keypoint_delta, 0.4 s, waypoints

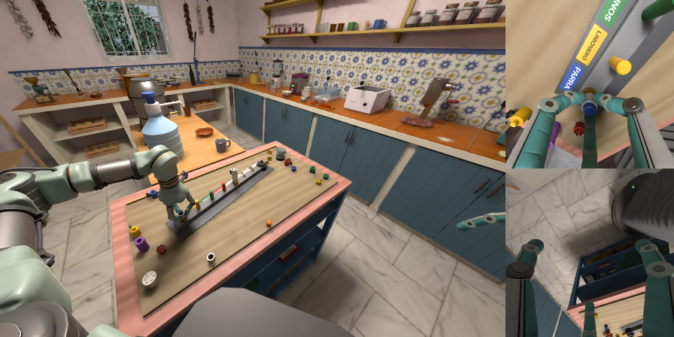R 479 320 142, 0 100 0, -95 0 32, 142, tips 0 -82 147, 71 41 147, -71 41 147. L -268 511 411, 0 100 0, 93 0 37, 17, tips 0 16 146, 14 -8 146, -16 -9 147. Base. Head 19 36. Camera 588, 0 59 81, 100 0 0

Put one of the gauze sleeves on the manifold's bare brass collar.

R500500500501501500501501500 L500502500504500501496500499t500503500i502499500m498499500 B500500500
